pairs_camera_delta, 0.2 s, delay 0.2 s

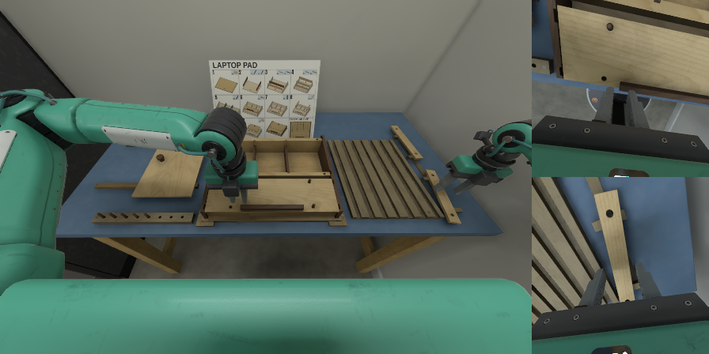R 582 37 563, 0 62 78, 98 16 -12, 46. L -72 55 469, 1 61 79, 100 -1 -1, 21. Base. Head 0 52. Camera 502, 0 -62 -79

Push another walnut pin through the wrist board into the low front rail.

R: position x=+0 y=+0 z=+0 | L: position x=-105 y=+3 z=-2 rotation rx=-0.1 ry=-0.2 rz=+0.2 | base forward=+0 left=+0 turn_left=+0.0
